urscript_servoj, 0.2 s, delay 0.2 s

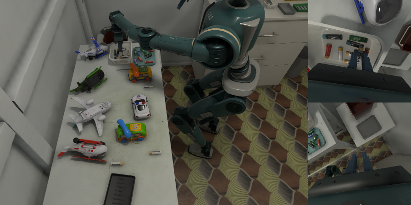R joints 95 89 -82 138 -96 79 41, 370 -307 927, 43 8 -90, 17 -99 -1, 18. L joints 83 0 -90 34 -94 84 61, 615 55 780, 1 0 -100, 44 -90 0, 13. Torso joints 287. Base. Camera 7 968 1614, 24 -57 -79, -92 -39 0
servoj([1.6607, 1.5495, -1.4354, 2.4081, -1.6828, 1.3701, 0.7097]) # right
rq_move(212) # right
servoj([1.4418, -0.0026, -1.5728, 0.5987, -1.6450, 1.4582, 1.0638]) # left
rq_move(225) # left
set_torso([0.287])
set_base([0.000, 0.000, 0.0000])

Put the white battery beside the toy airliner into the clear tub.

rq_move(211) # right
rq_move(190) # left
